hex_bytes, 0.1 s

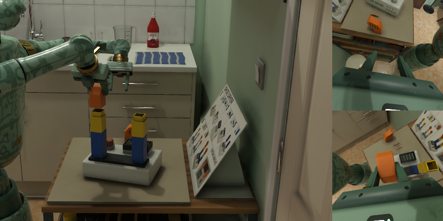R -212 479 1479, 16 80 58, 96 0 -26, 40. L -194 621 1956, -1 71 -71, -100 0 1, 57. Base. Camera 794, 1 35 94, 100 -2 0

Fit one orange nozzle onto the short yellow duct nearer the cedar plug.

7F77FE804800800800FFF8008008008008008007C1800800800
